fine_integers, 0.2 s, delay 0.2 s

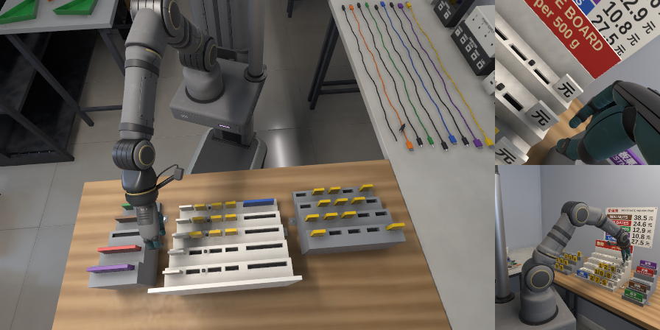R 619 122 993, 14 6 -99, 92 36 15, 9, tips 13 24 105, 13 55 105, 5 36 62. Base. Camera 683 362 1625, -43 -14 -89, -29 96 -1
61947,12242,99279,17204,25191,1968,878,1301,2419,10474,1311,5468,10541,505,3646,6231,0,0,0

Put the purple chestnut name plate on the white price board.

69892,4751,102019,17198,25189,1965,915,1339,2361,10477,1305,5434,10533,470,3664,6201,-9,7,0
